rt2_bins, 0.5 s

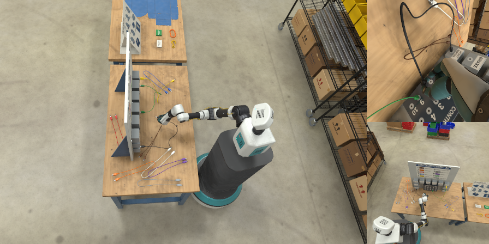R 517 -427 135, 46 -66 -60, 45 75 -48, 3, tips 15 33 124, 16 58 126, 7 45 63, -10 43 56, -22 41 51. Base. Camera 810 489 1968, -23 -41 -88, -95 27 12

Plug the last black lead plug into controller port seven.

0 177 127 93 129 137 182 255 128 128 128 128 128 128 128 128 128 128 128 128 128 128 128 128 128 128
